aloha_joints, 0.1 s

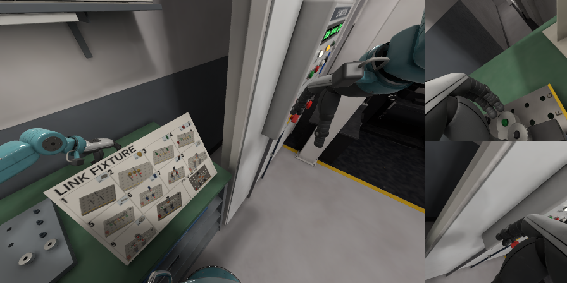R joints 89 48 -44 131 74 -115 68, 405 -207 358, 0 0 -100, 100 0 0, 96, tips 15 -12 123, 21 106 124, 4 106 125. L joints 36 72 -37 96 76 -49 -4, 494 424 91, 0 0 -100, -94 33 0, 42, tips 11 -15 125, 23 -73 126, 7 -72 125. Torso joints 357. Base. Camera 134 3 557, 72 2 -69, 3 -100 0
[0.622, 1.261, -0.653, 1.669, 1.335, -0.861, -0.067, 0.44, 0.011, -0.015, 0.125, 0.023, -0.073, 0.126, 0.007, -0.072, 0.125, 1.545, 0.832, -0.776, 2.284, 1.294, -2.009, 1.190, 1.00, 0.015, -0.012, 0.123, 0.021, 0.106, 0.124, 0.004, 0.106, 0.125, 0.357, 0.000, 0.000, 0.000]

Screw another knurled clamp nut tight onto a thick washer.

[0.638, 1.231, -0.660, 1.698, 1.278, -0.879, -0.006, 0.32, 0.016, -0.027, 0.124, 0.023, -0.073, 0.126, 0.007, -0.072, 0.125, 1.544, 0.835, -0.774, 2.286, 1.296, -2.008, 1.190, 1.00, 0.015, -0.012, 0.123, 0.021, 0.106, 0.124, 0.004, 0.106, 0.125, 0.357, 0.000, 0.000, 0.000]
